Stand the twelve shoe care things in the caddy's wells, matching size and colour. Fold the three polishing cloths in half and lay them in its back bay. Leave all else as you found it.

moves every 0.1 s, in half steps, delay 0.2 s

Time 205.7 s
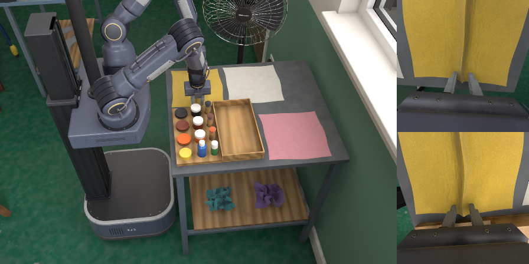C549 R499807557500600508600500508025e491683510 L495807612500600492400500491021e471674618

hold
R500500500500500500495 L498502498500500500495
hold
R498500500502500500495 L498502498500500500496
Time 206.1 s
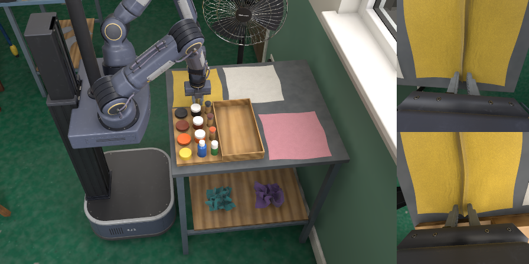C549 R499807556499600508600500508016e491683509 L495807612500600492400500491012e471674618

hold
R498500498500500500497 L498502500500500500497
hold
R498500500500500500497 L496500500500500500497
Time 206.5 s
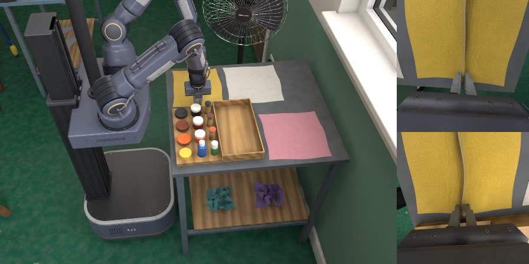C549 R500807557499600509600500508006e491683509 L495807612500600492400500491002e471674617

hold
hold
L496502498500500500505
hold
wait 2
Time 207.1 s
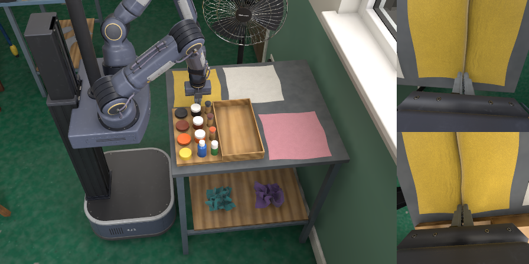C549 R499807557499600508600500508002e491683509 L495807612501600492400500491002e471674618

hold
hold
R498490498 L496490500
R498476498 L496478500
R498462498 L498464498
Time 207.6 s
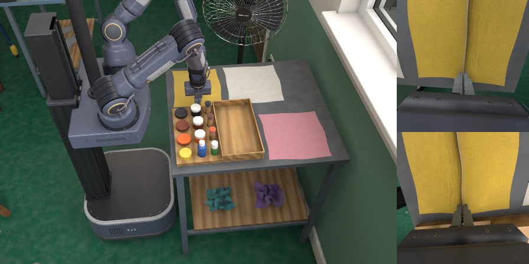C549 R499807557499600508600500508002e491683509 L495807612501600492400500491002e471674617

R498454500 L498454498e469468488
R498448498 L498446500e463464488
R498446498 L498444500e459466491
R498444500 L498444498e456468495
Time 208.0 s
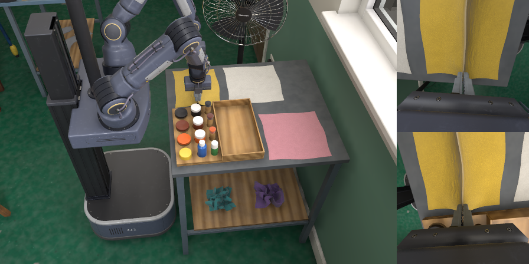C549 R500799557499600509600500508002e489679505 L495799612501600492400500491002e466669616

R498444500500498500500 L498444498e456472495
R498444498 L498444500e456474495
R498444498 L498444500e456476497
R498444500 L498444500e456478499
